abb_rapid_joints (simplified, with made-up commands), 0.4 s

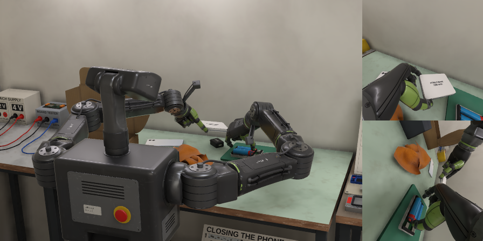R joints 88 42 -77 78 98 -53 -64, 641 -168 851, 55 -5 -83, 9 100 0, 46, tips 15 5 125, 15 88 126, 7 45 62, -10 42 56, -22 42 51. L joints 98 15 -90 75 50 -68 120, 681 -5 901, 39 -51 -77, -79 -62 0, 46, tips 14 -5 124, 15 -88 125, 6 -45 63, -10 -43 56, -22 -42 51. Torso joints 221. Base. Camera -1187 -653 1607, 88 34 -33, 35 -94 -3
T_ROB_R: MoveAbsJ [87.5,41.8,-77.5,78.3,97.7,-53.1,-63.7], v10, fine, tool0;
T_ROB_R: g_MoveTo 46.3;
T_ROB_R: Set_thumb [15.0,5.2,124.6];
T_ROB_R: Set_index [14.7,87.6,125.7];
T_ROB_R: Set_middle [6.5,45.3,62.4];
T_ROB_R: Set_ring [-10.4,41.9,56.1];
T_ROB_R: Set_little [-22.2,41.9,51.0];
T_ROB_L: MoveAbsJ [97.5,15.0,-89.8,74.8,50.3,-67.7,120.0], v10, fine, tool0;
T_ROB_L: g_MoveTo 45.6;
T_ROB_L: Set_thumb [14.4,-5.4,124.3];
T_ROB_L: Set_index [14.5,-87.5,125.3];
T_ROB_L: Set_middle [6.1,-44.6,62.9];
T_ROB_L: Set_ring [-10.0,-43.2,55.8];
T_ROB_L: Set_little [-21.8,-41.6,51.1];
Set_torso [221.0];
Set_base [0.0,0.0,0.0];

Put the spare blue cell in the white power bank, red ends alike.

T_ROB_R: MoveAbsJ [87.7,41.8,-77.4,78.2,97.9,-53.4,-63.3], v10, fine, tool0;
T_ROB_R: g_MoveTo 40.9;
T_ROB_R: Set_thumb [15.2,10.0,124.6];
T_ROB_R: Set_index [14.7,83.1,125.7];
T_ROB_R: Set_middle [6.5,43.9,73.8];
T_ROB_R: Set_ring [-10.3,40.5,65.7];
T_ROB_R: Set_little [-21.0,39.5,59.7];
T_ROB_L: g_MoveTo 31.0;
T_ROB_L: Set_thumb [16.9,-33.5,121.3];
T_ROB_L: Set_index [16.8,-62.4,122.9];
T_ROB_L: Set_middle [6.1,-44.7,62.9];
T_ROB_L: Set_ring [-10.2,-43.5,55.5];
T_ROB_L: Set_little [-21.4,-41.6,51.1];
Set_base [0.1,0.1,0.0];
